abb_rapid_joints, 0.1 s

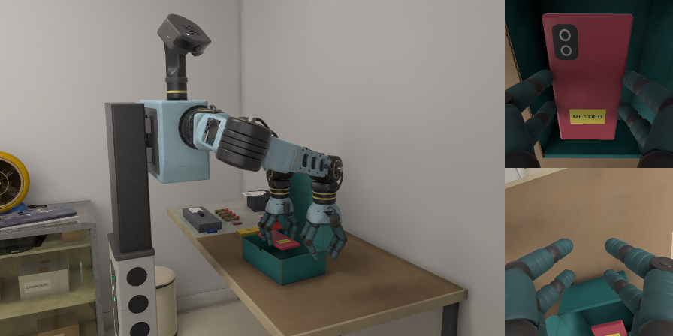R joints 87 101 -107 128 78 -74 -136, 319 -398 140, 0 0 -100, -97 26 0, 30, tips 19 -23 131, 19 23 131, -19 23 131, -19 -23 131. L joints 74 -9 -101 82 -104 80 99, 330 -134 96, -1 1 -100, 100 8 -1, 65, tips 19 39 131, 19 -42 131, -19 -42 131, -19 39 131. Torso joints 768. Base. Camera -268 -1252 541, 41 90 -17, 91 -41 -1
T_ROB_R: MoveAbsJ [87.3,100.5,-106.6,127.6,78.2,-74.3,-136.2], vmax, fine, tool0;
T_ROB_R: g_MoveTo 29.9;
T_ROB_R: Set_thumb [18.5,-22.8,131.2];
T_ROB_R: Set_index [18.6,23.3,130.9];
T_ROB_R: Set_middle [-18.6,23.0,131.0];
T_ROB_R: Set_ring [-18.6,-22.9,131.0];
T_ROB_L: MoveAbsJ [74.4,-9.3,-101.3,82.1,-104.0,80.2,98.7], vmax, fine, tool0;
T_ROB_L: g_MoveTo 64.6;
T_ROB_L: Set_thumb [18.6,39.1,130.8];
T_ROB_L: Set_index [18.6,-41.6,130.9];
T_ROB_L: Set_middle [-18.6,-41.6,131.0];
T_ROB_L: Set_ring [-18.6,39.3,130.9];
Set_torso [767.7];
Set_base [0.0,0.0,0.0];

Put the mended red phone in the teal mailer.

T_ROB_R: MoveAbsJ [87.3,100.4,-106.6,127.6,78.3,-74.3,-136.2], vmax, fine, tool0;
T_ROB_R: g_MoveTo 29.6;
T_ROB_R: Set_thumb [18.6,-22.3,131.3];
T_ROB_R: Set_index [18.6,23.4,130.8];
T_ROB_R: Set_middle [-18.6,23.1,130.9];
T_ROB_R: Set_ring [-18.6,-22.4,131.0];
T_ROB_L: MoveAbsJ [68.0,-13.2,-106.2,71.5,-107.8,73.6,94.9], vmax, fine, tool0;
T_ROB_L: g_MoveTo 50.0;
T_ROB_L: Set_thumb [18.6,27.3,129.6];
T_ROB_L: Set_index [18.6,-22.8,128.8];
T_ROB_L: Set_middle [-18.6,-24.5,129.7];
T_ROB_L: Set_ring [-18.6,21.1,128.6];
